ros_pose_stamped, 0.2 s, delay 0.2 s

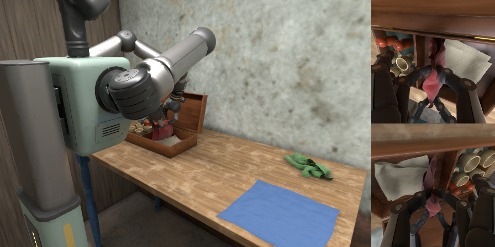R 470 149 117, 36 37 -86, -14 93 34, 0, tips 0 -11 144, 23 78 145, 0 6 144, -23 77 145. L 568 151 120, -1 37 -93, 0 -93 -37, 0, tips 0 11 143, 23 -77 146, 0 -7 144, -23 -84 143. Base. Camera -294 -726 520, 71 62 -32, 65 -76 -2
right_pose: {position: {x: 0.4699, y: 0.1486, z: 0.1169}, orientation: {x: -0.035, y: 0.963, z: 0.183, w: 0.193}}
right_gripper: {position: 0.0000}
right_thumb: {thumb_x: 0.0000, thumb_y: -0.0113, thumb_z: 0.1441}
right_index: {index_x: 0.0230, index_y: 0.0776, index_z: 0.1451}
right_middle: {middle_x: 0.0000, middle_y: 0.0058, middle_z: 0.1439}
right_ring: {ring_x: -0.0230, ring_y: 0.0773, ring_z: 0.1452}
left_pose: {position: {x: 0.5677, y: 0.1507, z: 0.1198}, orientation: {x: -0.982, y: 0.001, z: 0.006, w: 0.187}}
left_gripper: {position: 0.0004}
left_thumb: {thumb_x: 0.0000, thumb_y: 0.0110, thumb_z: 0.1433}
left_index: {index_x: 0.0230, index_y: -0.0774, index_z: 0.1455}
left_middle: {middle_x: 0.0000, middle_y: -0.0070, middle_z: 0.1438}
left_ring: {ring_x: -0.0230, ring_y: -0.0838, ring_z: 0.1432}
base: {forward: 0.0000, left: 0.0000, turn_left: 0.000}

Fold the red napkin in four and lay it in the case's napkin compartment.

right_pose: {position: {x: 0.4691, y: 0.1432, z: 0.1151}, orientation: {x: -0.031, y: 0.964, z: 0.179, w: 0.193}}
right_thumb: {thumb_x: 0.0000, thumb_y: -0.0039, thumb_z: 0.1406}
right_index: {index_x: 0.0230, index_y: 0.0780, index_z: 0.1456}
right_middle: {middle_x: 0.0000, middle_y: -0.0026, middle_z: 0.1403}
right_ring: {ring_x: -0.0230, ring_y: 0.0772, ring_z: 0.1455}
left_pose: {position: {x: 0.5678, y: 0.1451, z: 0.1176}, orientation: {x: -0.983, y: 0.001, z: 0.006, w: 0.183}}
left_gripper: {position: 0.0000}
left_thumb: {thumb_x: 0.0000, thumb_y: -0.0050, thumb_z: 0.1350}
left_index: {index_x: 0.0230, index_y: -0.0773, index_z: 0.1456}
left_middle: {middle_x: 0.0000, middle_y: 0.0165, middle_z: 0.1304}
left_ring: {ring_x: -0.0230, ring_y: -0.0893, ring_z: 0.1397}
